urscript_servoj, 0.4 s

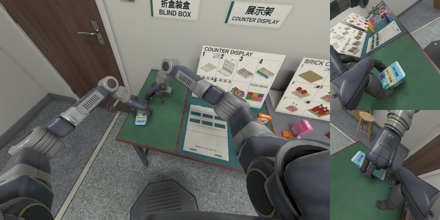R joints 14 66 -66 54 79 -77 -39, 565 -32 63, -17 -13 -98, 28 94 -17, 45, tips 15 6 124, 15 88 125, 6 44 74, -10 41 66, -21 39 60. L joints 28 62 -77 66 95 -75 -69, 503 50 43, -3 -1 -100, 17 98 -2, 51, tips 15 -13 124, 24 -79 125, 6 -80 125, -10 -42 56, -22 -42 51. Torso joints 543. Base. Camera 107 -12 615, 58 -10 -81, -16 -99 0
servoj([0.2481, 1.1581, -1.1507, 0.9372, 1.3816, -1.3415, -0.6854]) # right
rq_move(137) # right
set_thumb([0.015, 0.006, 0.124]) # right
set_index([0.015, 0.088, 0.125]) # right
set_middle([0.006, 0.044, 0.074]) # right
set_ring([-0.010, 0.041, 0.066]) # right
set_little([-0.021, 0.039, 0.060]) # right
servoj([0.4813, 1.0868, -1.3383, 1.1553, 1.6585, -1.3166, -1.2036]) # left
rq_move(119) # left
set_thumb([0.015, -0.013, 0.124]) # left
set_index([0.024, -0.079, 0.125]) # left
set_middle([0.006, -0.080, 0.125]) # left
set_ring([-0.010, -0.042, 0.056]) # left
set_little([-0.022, -0.042, 0.051]) # left
set_torso([0.543])
set_base([0.000, 0.000, 0.0000])

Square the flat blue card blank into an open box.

servoj([0.3790, 1.1757, -1.1772, 1.1173, 1.3726, -1.3709, -0.6164]) # right
rq_move(136) # right
set_middle([0.006, 0.043, 0.074]) # right
set_ring([-0.010, 0.041, 0.067]) # right
set_little([-0.021, 0.039, 0.061]) # right
servoj([0.4814, 1.0939, -1.3354, 1.1624, 1.6610, -1.3210, -1.1939]) # left
rq_move(159) # left
set_thumb([0.016, -0.030, 0.122]) # left
set_index([0.023, -0.071, 0.125]) # left
set_middle([0.006, -0.072, 0.124]) # left
set_ring([-0.010, -0.043, 0.056]) # left
set_little([-0.021, -0.042, 0.051]) # left
set_base([0.000, 0.000, 0.0002])
